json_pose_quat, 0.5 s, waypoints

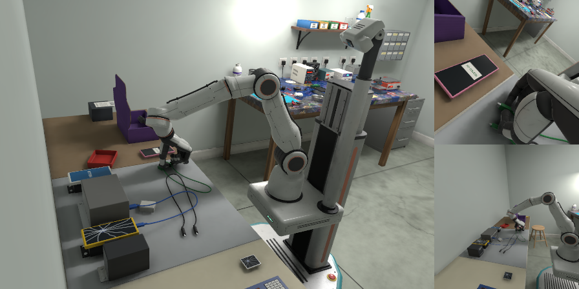R 532 -202 -1, 15 -4 -99, -88 -45 -12, 0, tips 24 52 155, 26 82 157, 9 61 105, -14 57 94, -30 55 84. Base. Camera 868 1002 727, -38 -82 -44, -92 38 8
{"arm": {"position": [0.532, -0.202, -0.001], "rotation": [0.026, -0.849, 0.523, -0.075], "gripper": 0.000, "thumb": [0.024, 0.052, 0.155], "index": [0.026, 0.082, 0.157], "middle": [0.009, 0.061, 0.105], "ring": [-0.014, 0.057, 0.094], "little": [-0.030, 0.055, 0.084]}, "base": [0.000, 0.000, 0.000]}

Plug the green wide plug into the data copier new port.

{"arm": {"position": [0.516, -0.214, 0.010], "rotation": [0.020, -0.810, 0.581, -0.076], "gripper": 0.001, "thumb": [0.026, 0.060, 0.150], "index": [0.028, 0.073, 0.152], "middle": [0.009, 0.061, 0.101], "ring": [-0.014, 0.057, 0.090], "little": [-0.029, 0.055, 0.080]}}
